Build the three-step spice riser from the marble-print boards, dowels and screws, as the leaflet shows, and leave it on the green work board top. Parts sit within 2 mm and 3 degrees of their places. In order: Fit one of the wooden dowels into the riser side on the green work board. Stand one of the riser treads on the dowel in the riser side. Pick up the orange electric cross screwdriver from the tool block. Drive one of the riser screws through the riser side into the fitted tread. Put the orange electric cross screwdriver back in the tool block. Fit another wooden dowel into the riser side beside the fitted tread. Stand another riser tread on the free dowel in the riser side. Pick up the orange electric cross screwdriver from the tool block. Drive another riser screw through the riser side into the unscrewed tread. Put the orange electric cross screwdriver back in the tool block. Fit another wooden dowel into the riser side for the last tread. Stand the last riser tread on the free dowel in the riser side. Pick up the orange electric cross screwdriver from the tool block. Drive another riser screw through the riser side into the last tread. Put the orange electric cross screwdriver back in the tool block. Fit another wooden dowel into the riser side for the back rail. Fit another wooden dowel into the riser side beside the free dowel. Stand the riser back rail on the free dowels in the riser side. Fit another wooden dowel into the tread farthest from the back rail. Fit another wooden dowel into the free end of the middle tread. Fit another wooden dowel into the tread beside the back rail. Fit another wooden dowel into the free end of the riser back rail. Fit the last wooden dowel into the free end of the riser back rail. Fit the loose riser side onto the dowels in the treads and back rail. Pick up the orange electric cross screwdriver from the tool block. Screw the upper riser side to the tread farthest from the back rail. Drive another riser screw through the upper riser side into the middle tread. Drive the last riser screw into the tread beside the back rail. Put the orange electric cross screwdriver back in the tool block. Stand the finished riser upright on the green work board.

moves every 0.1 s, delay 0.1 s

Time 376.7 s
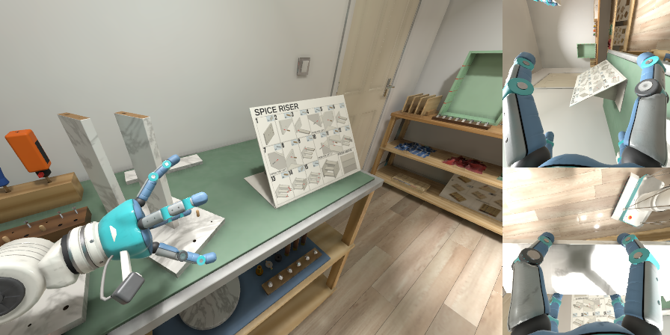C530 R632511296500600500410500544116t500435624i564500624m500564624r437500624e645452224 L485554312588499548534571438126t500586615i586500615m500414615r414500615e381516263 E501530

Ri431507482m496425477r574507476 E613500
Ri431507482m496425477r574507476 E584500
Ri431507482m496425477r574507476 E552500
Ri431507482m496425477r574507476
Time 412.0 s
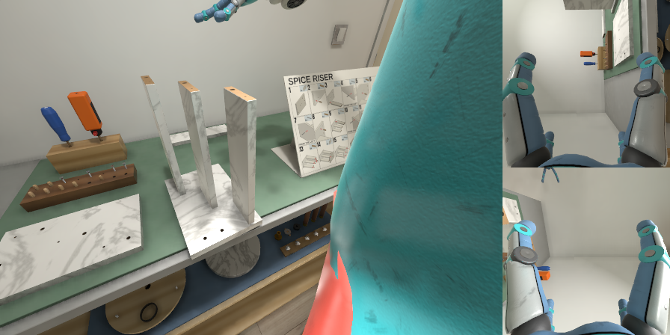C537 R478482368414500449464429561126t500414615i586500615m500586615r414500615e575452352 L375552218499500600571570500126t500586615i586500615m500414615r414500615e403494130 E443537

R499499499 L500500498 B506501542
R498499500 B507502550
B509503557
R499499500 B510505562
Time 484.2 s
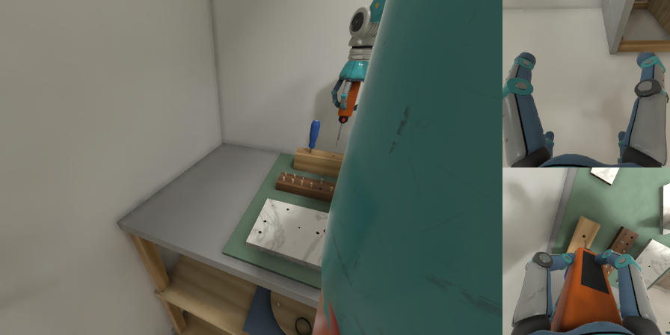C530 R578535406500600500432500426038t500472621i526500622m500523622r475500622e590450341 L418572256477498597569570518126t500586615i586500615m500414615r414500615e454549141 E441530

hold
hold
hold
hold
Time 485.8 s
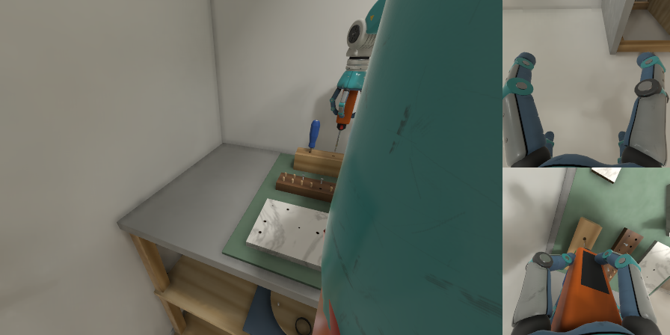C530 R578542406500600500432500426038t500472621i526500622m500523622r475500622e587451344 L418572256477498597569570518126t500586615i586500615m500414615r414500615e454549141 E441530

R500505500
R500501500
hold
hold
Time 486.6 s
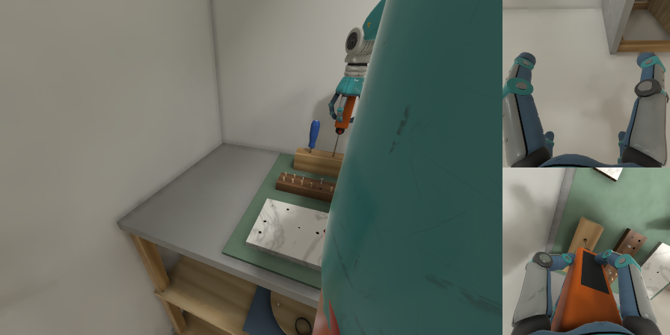C530 R578545407500600500432500426038t500472621i526500622m500523622r475500622e586452345 L418572256477498597569570518126t500586615i586500615m500414615r414500615e454549141 E441530

R500502499500500500500
R500503500
R500503500
R500503500
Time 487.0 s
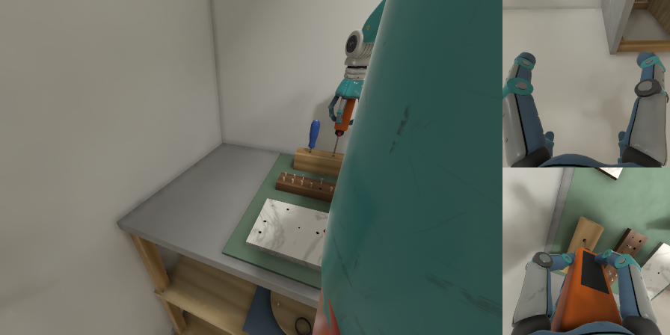C530 R578547406499600500432500426038t500472621i526500622m500523622r475500622e585453346 L418572256477498597569570518126t500586615i586500615m500414615r414500615e454549141 E441530

R500503499
R500504499
R500504499
R500503499
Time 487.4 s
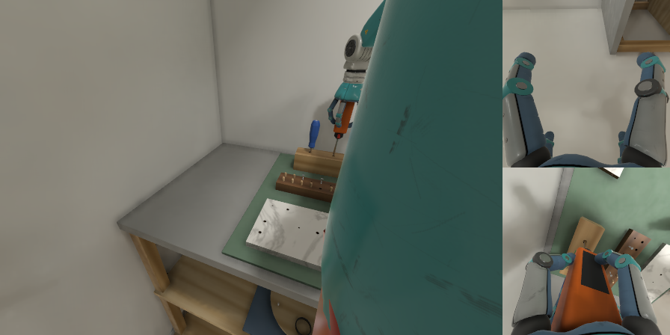C530 R578549407499600501432500426038t500472621i526500622m500523622r475500622e584454347 L418572256477498597569570518126t500586615i586500615m500414615r414500615e454549141 E441530

R500503499
hold
hold
hold
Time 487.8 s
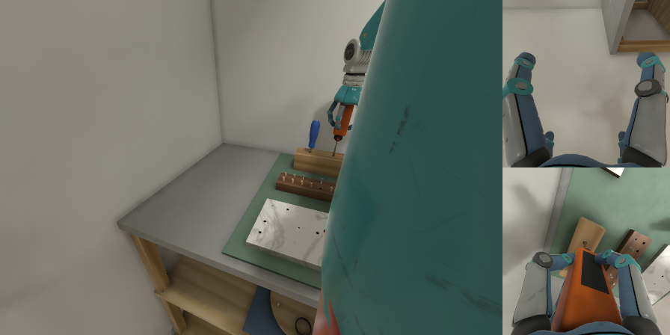C530 R578551406499600501432500426038t500472621i526500622m500523622r475500622e583454348 L418572256477498597569570518126t500586615i586500615m500414615r414500615e454549141 E441530

R500502499
R500506499
R500512500
R500517500
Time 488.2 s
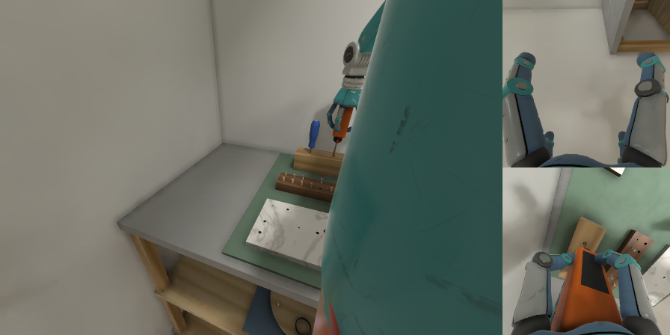C530 R578554407499600501432500426038t500472621i526500622m500523622r475500622e582455348 L418572256477498597569570518126t500586615i586500615m500414615r414500615e454549141 E441530

R500516499
R500512499
R500506499
R500502499
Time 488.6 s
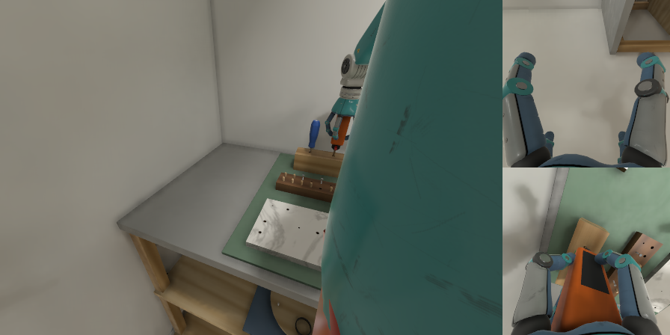C530 R578561407499600501432500426038t500472621i526500622m500523622r475500622e579459351 L418572256477498597569570518126t500586615i586500615m500414615r414500615e454549141 E441530

hold
hold
hold
R500499498t500521491i469500483m500471483r530500483
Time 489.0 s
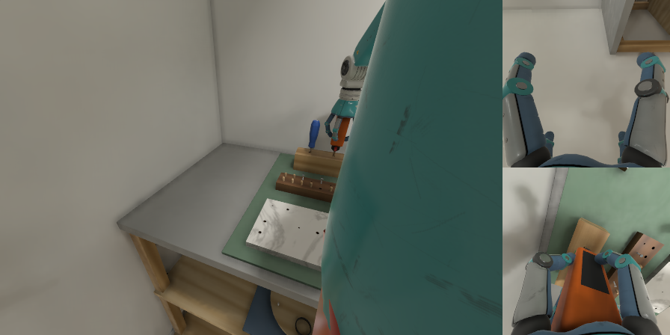C530 R578561407499600500432500426038t500472621i526500622m500523622r475500622e578460351 L418572256477498597569570518126t500586615i586500615m500414615r414500615e454549141 E441530

Rt500501500i499500500m500499500r501500500
R500499499t500499500i501500500m500501500r499500500
Rt500498500i502500500m500502500r498500500
Rt500497499i502500499m500502499r498500499
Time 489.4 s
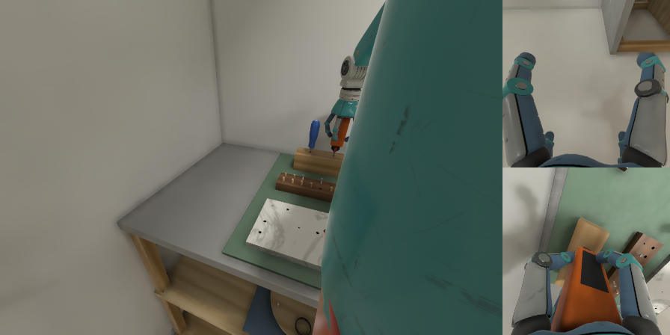C530 R578561407499600500432500426043t500469622i528500623m500525622r472500623e578460352 L418572256477498597569570518126t500586615i586500615m500414615r414500615e454549141 E441530

Rt500492500i509500500m500512500r491500500
Rt500489500i512500500m500513500r488500500
Rt500493501i510500501m500511501r491500501
Rt500498501i505500500
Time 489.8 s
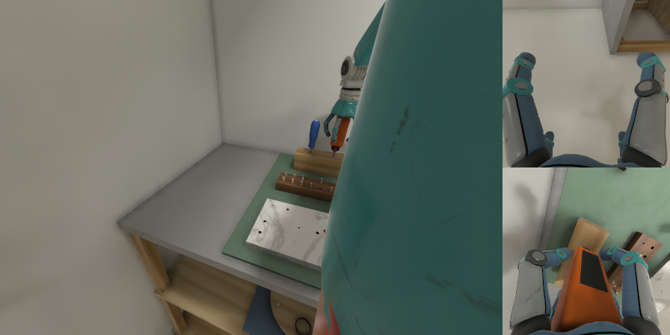C530 R578561407499600500432499426061t500460622i536500623m500535622r464500623e578460352 L418572256477498597569570518126t500586615i586500615m500414615r414500615e454549141 E441530

hold
Rm500502500r499500500
hold
Rm500501500
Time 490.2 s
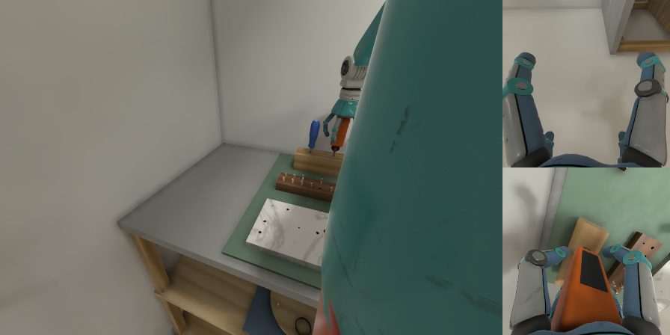C530 R578561407499600500432499426065t500460623i539500623m500539623r461500623e578460352 L418572257477498597569570518126t500586615i586500615m500414615r414500615e454549141 E441530

hold
R500496499
R500490499
R501480500
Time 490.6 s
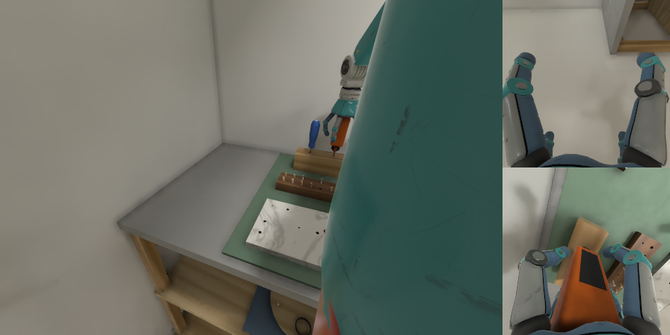C530 R578560406499600500432499426066t500460623i539500623m500540623r460500623e578459351 L418572256477498597569570518126t500586615i586500615m500414615r414500615e454549141 E441530

R501470500
R501461499
R500455498
R498457492500498500500t500508500i492500500m500492500r508500500
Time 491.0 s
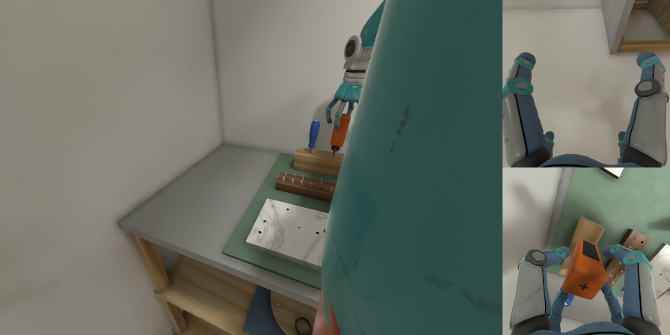C530 R578547406499600500432500426066t500460623i539500623m500540623r460500623e584454347 L418572256477498597569570518126t500586615i586500615m500414615r414500615e454549141 E441530

R494465484500495500500t500512500i488500500m500488500r512500500
R490477472499491499500t500512500m500488500r512500500
R485488460499485498500t500512500i489500500m500488500r512500500
R482495453499479497500t500511500i489500500m500488500r512500500
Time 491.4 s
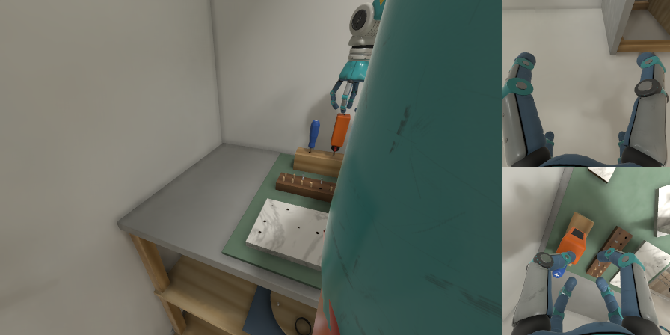C530 R574534398501600500440501420044t500472623i529500623m500529623r471500623e593447338 L418572256477498597569570518126t500586615i586500615m500414615r414500615e454549141 E441530

R482498452498474497500t500510500i489500500m500489500r511500500e516492479
R483504455497470497500t500510496i485500494m500485494r515500494e511496485
R484511459497468496500t500502500i498500500m500497500r503500500e505497492
R487523466497471496500t500506498i491500497m500490496r510500496e498499502
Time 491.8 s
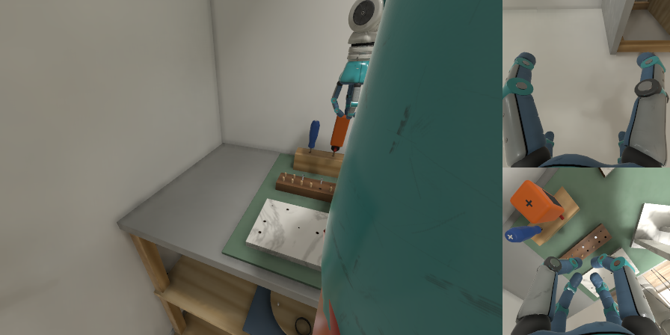C530 R567535378506600499477500403017t500484621i515500621m500515621r485500621e600443328 L418572257477497597569570518126t500586615i586500615m500414615r414500615e454549141 E441530

R491537477497477498500t500517490i477500486m500477485r524500485e490506515
R495548487497482498500t500501499i498500499m500498499r503500499
R497553493498486498500t500509496i487500493m500487493r513500493
R498553494498488499500t500491505i510500506m500510506r490500506
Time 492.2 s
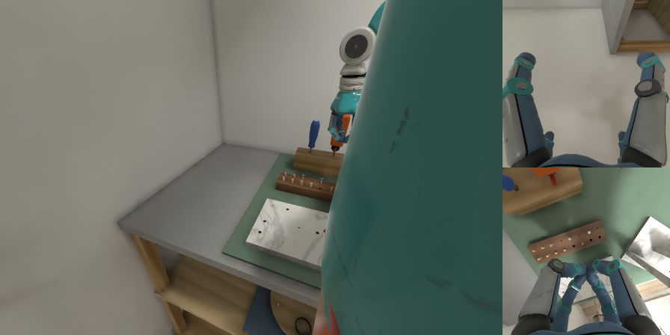C530 R563552369510599498511497401004t500490619i508500618m500508618r493500618e596445334 L418572256477498597569570518126t500586615i586500615m500414615r414500615e454549141 E441530

R498547495498490499500t500493504m500509505
R499537496499492499500
R499526497500494500500
R500513499500497500500
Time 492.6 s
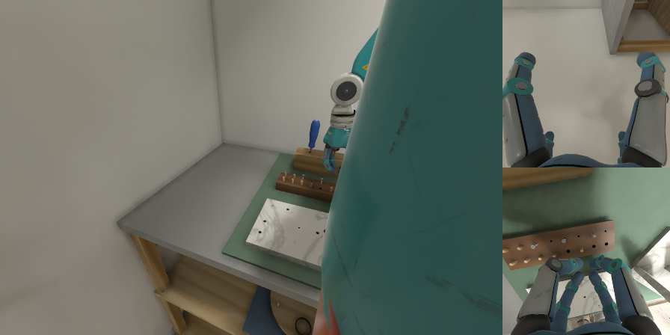C530 R563571366512599497525494403018t500484623i516500623m500515623r485500623e585453346 L418572256477498597569570518126t500586615i586500615m500414615r414500615e454549141 E441530

R501504499
R500500500r499500500
hold
hold
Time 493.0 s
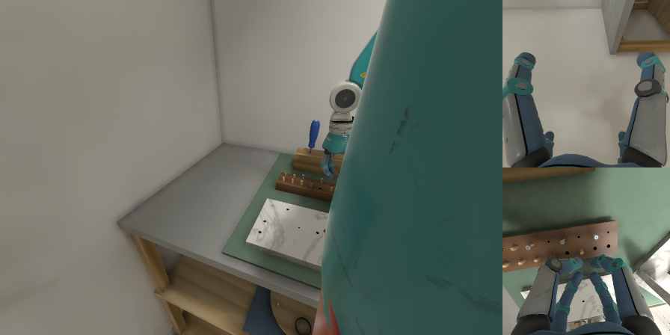C530 R563574366512599497526494404020t500483623i517500623m500516623r484500623e583455348 L418572256477498597569570518126t500586615i586500615m500414615r414500615e454549141 E441530

hold
hold
R501502500
R501507501
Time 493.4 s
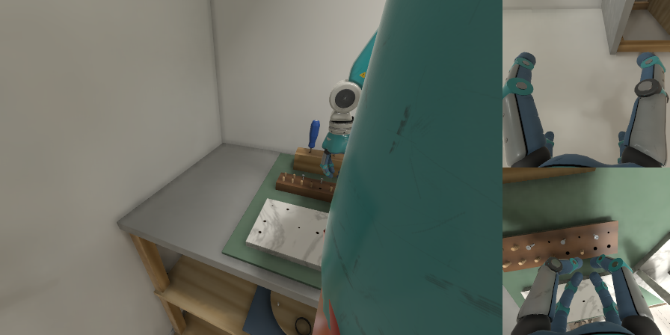C530 R563574366512599497526494404020t500483623i517500623m500516623r484500623e583455348 L418572256477498597569570518126t500586615i586500615m500414615r414500615e454549141 E441530

R500514502
R500519502500501500500
R501521502
R500520501
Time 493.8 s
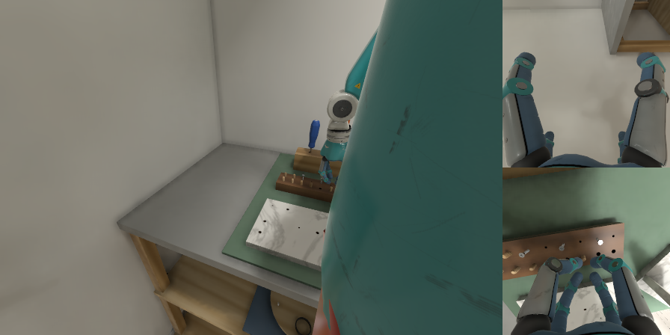C530 R563581367512599497525494403020t500483623i517500623m500516623r484500623e579459351 L418572256477498597569570518126t500586615i586500615m500414615r414500615e454549141 E441530

R500516500
R501512500
R501507500
R500503500
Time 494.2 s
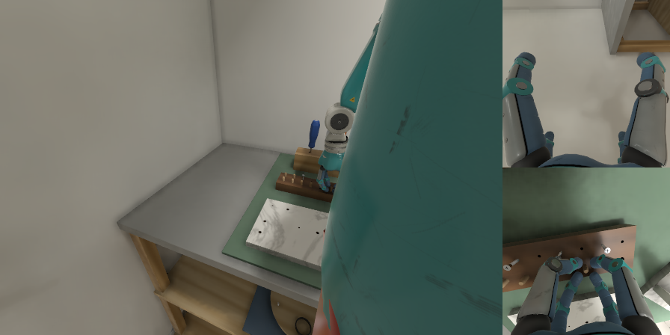C530 R563588367512599497525494403020t500483623i517500623m500516623r484500623e575465354 L418572256477498597569570518126t500586615i586500615m500414615r414500615e454549141 E441530

hold
hold
Rr498500501
R501500499t500499501
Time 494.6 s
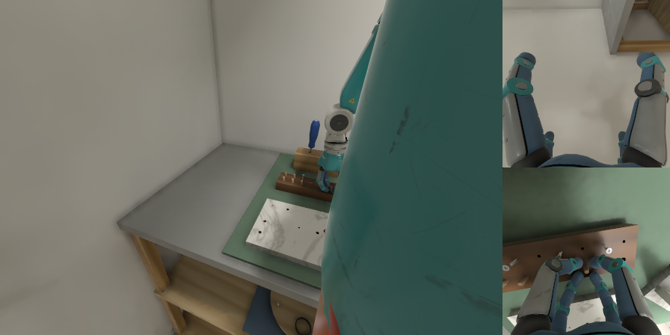C530 R563588368512599497525494403019t500484623i517500623m500516623r485500622e575466354 L418572257477498597569570518126t500586615i586500615m500414615r414500615e454549141 E441530

R501499499r497500501
Rt500504501i495500500m500495500r503500501
Rt500505500
Rt500505500i494500500m500495500r504500500
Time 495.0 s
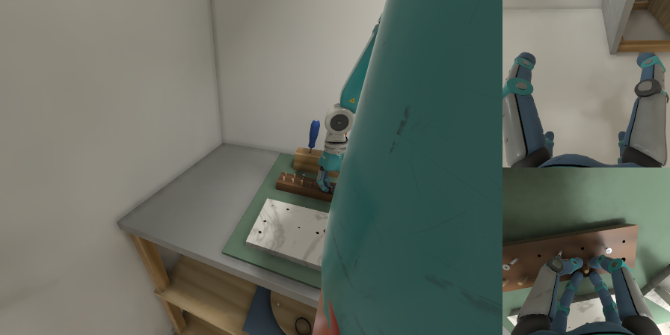C530 R563588368512599497525494403016t500485624i515500624m500515623r485500623e575466354 L418572257477498597569570518126t500586615i586500615m500414615r414500615e454549141 E441530

Rt500506500i494500500m500495500r505500500
Rt500505500i494500500m500495500r505500500
Rt500505500i494500499m500495500
Rt500500499i499500499m500498500r505500500
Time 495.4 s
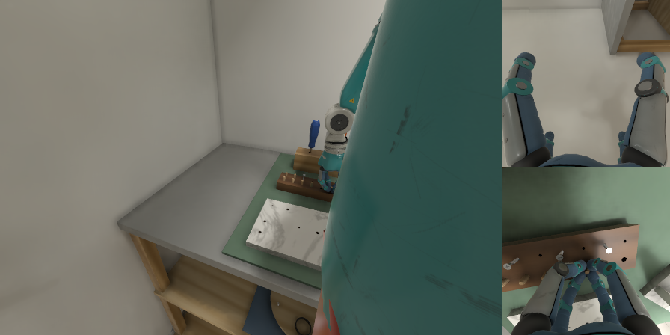C530 R563588368512599497525494403006t500491624i510500624m500510624r490500623e575466354 L418572257477498597569570518126t500586615i586500615m500414615r414500615e454549141 E441530

Rt500502499i496500498m500497498r502500499
Rt500505497i491500495m500492495r506500496
Rt500509496i485500493m500487493r510500494
R500497499t500509495i485500492m500487493r511500494
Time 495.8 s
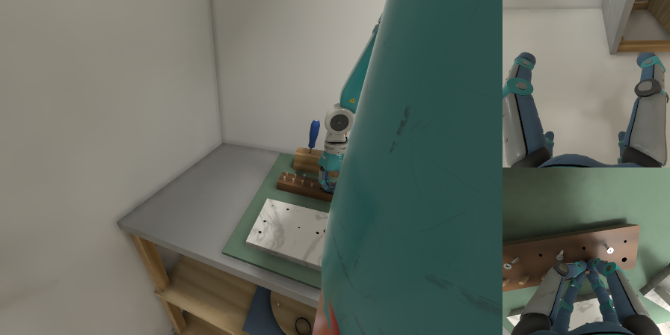C530 R563588367512599497525494403004t500492623i509500624m500509623r492500623e575466354 L418572256477498597569570518126t500586615i586500615m500414615r414500615e454549141 E441530

R500494499t500508496i488500493m500489494r509500495
R500489500t500506496i490500494m500491495r507500496
R500484500t500506497i490500495
R500479500
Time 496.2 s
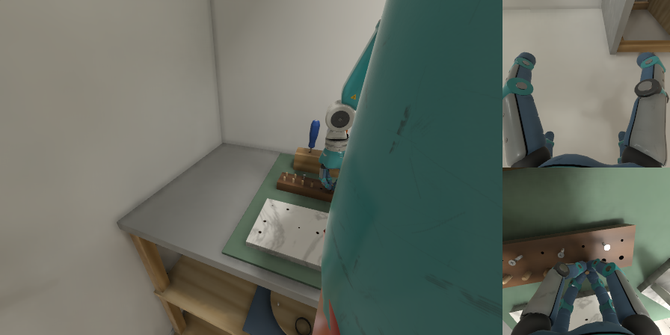C530 R563585367512599497525494403003t500492623i509500624m500509623r492500623e576464353 L418572256477498597569570518126t500586615i586500615m500414615r414500615e454549141 E441530

R500475499
R500478499
hold
R500497500
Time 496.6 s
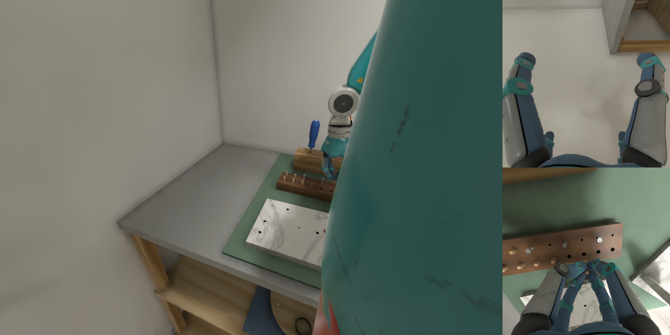C530 R563576367512599497525494403004t500492623i509500624m500509623r492500623e581457350 L418572257477497597569570518126t500586615i586500615m500414615r414500615e454549141 E441530

hold
hold
hold
hold
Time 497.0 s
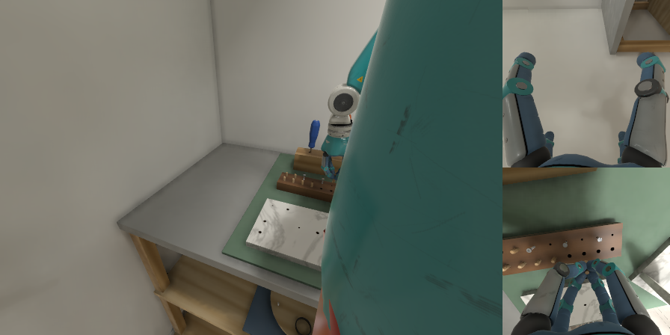C530 R563576367512599497525494403004t500492623i509500624m500509623r492500623e582457349 L418572257477498597569570518126t500586615i586500615m500414615r414500615e454549141 E441530

hold
hold
R501500501
hold
